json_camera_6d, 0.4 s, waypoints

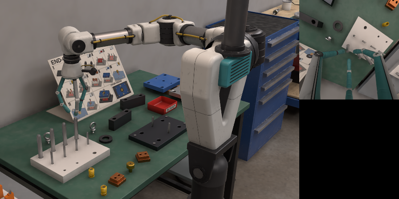R -293 44 1616, -3 91 42, -61 32 -73, 32, tips 0 -23 199, 19 11 199, -19 11 199. Base. Camera 1735, 3 -91 -42
{"arm": {"position": [-0.293, 0.044, 1.616], "rotation": [0.794, 0.276, -0.542, -0.608, 0.315, -0.729], "gripper": 0.032, "thumb": [0.000, -0.023, 0.199], "index": [0.019, 0.011, 0.199], "middle": [-0.019, 0.011, 0.199]}, "base": [0.000, 0.000, 0.000]}

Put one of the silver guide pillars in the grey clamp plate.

{"arm": {"position": [-0.293, 0.089, 1.644], "rotation": [0.799, 0.276, -0.534, -0.601, 0.324, -0.731], "gripper": 0.037, "thumb": [0.000, -0.025, 0.200], "index": [0.022, 0.012, 0.199], "middle": [-0.022, 0.012, 0.199]}, "base": [0.000, 0.000, 0.000]}
